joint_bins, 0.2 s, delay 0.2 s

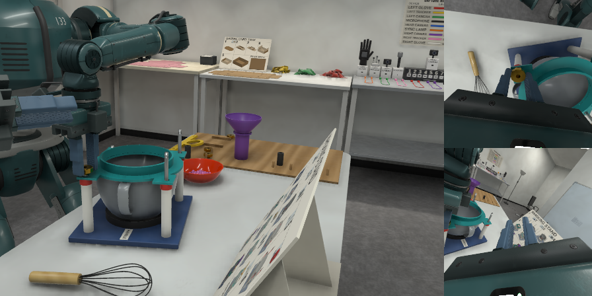R joints 69 57 -69 75 -12 61 -134, 568 -218 308, 24 97 -1, 69 -16 71, 20. L joints 96 -2 -99 81 -82 82 95, 421 -91 154, 0 0 -100, -23 97 0, 28. Torso joints 345. Base. Camera 1096 -540 439, -58 76 -29, 79 62 4

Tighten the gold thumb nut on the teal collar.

128 128 128 128 128 128 128 46 126 127 131 128 126 131 37 0 128 128 128 128
